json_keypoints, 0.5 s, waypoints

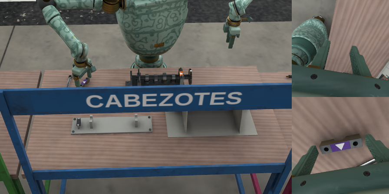R 245 -461 26, -1 1 -100, 69 -72 -1, 95. L 390 293 187, -1 -1 -100, 96 -28 0, 41. Base. Camera 1720 -679 1359, -66 25 -70, 35 94 1
{"right": {"points": [246.0, -461.5, 145.5, 204.8, -419.1, 26.2, 284.2, -502.6, 24.8]}, "left": {"points": [390.8, 293.6, 306.7, 419.3, 284.2, 186.6, 361.0, 301.5, 186.8]}, "base": [0.0, 0.0, 0.000]}

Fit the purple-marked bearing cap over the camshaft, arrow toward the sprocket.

{"right": {"points": [245.2, -461.8, 141.2, 212.1, -427.7, 21.8, 275.5, -494.7, 20.7]}, "left": {"points": [390.8, 293.6, 306.7, 419.2, 284.3, 186.6, 361.0, 301.6, 186.8]}}
